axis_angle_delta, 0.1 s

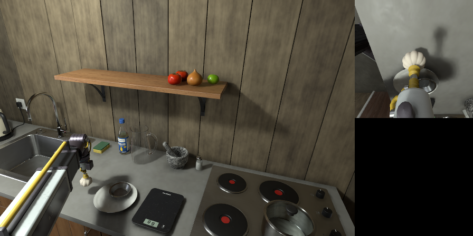R 246 561 88, 0 0 -100, 52 86 0, 0. Camera 265 -372 761, 41 82 -40, 90 -44 2

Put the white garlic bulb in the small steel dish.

position: 4.5 -2.7 0.2; rotation: -0.40 -0.78 0.48 0.1
